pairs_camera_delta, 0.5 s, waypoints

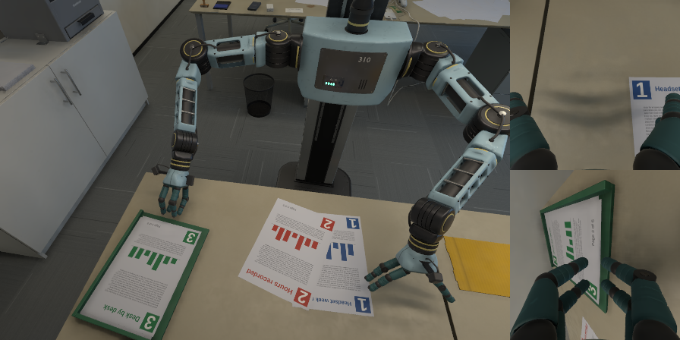R -263 128 863, -20 98 8, 20 -4 98, 17, tips 19 -17 131, 19 16 131, -19 16 131, -19 -16 131. L 386 312 695, -8 94 33, -99 -12 8, 112, tips 19 93 114, 19 -95 113, -19 -95 113, -19 91 115. Base. Camera 790, -2 -64 -77

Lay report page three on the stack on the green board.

R: position x=-36 y=+41 z=-41 rotation rx=+8.1 ry=+1.5 rz=-2.0 thumb thumb_x=+0 thumb_y=-1 thumb_z=+0 index index_x=+0 index_y=+0 index_z=+0 middle middle_x=+0 middle_y=+0 middle_z=+0 ring ring_x=+0 ring_y=+0 ring_z=+0 | L: position x=+0 y=+1 z=+0 rotation rx=+0.1 ry=-0.1 rz=+0.0 thumb thumb_x=+0 thumb_y=+1 thumb_z=-1 index index_x=+0 index_y=+1 index_z=+0 middle middle_x=+0 middle_y=+0 middle_z=+0 ring ring_x=+0 ring_y=+3 ring_z=-3 | base forward=+0 left=+0 turn_left=+0.0
